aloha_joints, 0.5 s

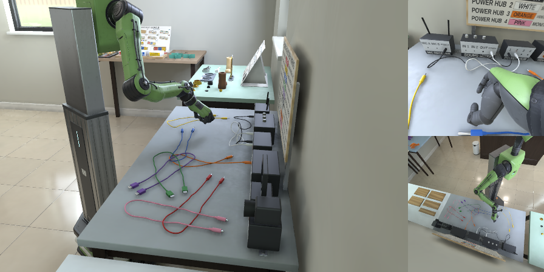R joints -28 34 113 -59 103, 352 -349 61, 35 29 -89, 34 -93 -17, 16, tips 17 24 106, 17 66 107, 6 44 74, -10 40 66. Torso joints 834. Base. Camera -722 -1454 663, 64 66 -41, 72 -70 0
[-0.491, 0.589, 1.973, -1.033, 1.803, 0.17, 0.017, 0.024, 0.106, 0.017, 0.066, 0.107, 0.006, 0.044, 0.074, -0.010, 0.040, 0.066, 0.834, 0.000, 0.000, 0.000]

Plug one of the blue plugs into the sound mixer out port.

[-0.675, 0.637, 1.899, -0.545, 1.437, 0.06, 0.018, 0.031, 0.105, 0.018, 0.063, 0.106, 0.006, 0.044, 0.073, -0.010, 0.040, 0.065, 0.833, 0.000, 0.000, 0.001]
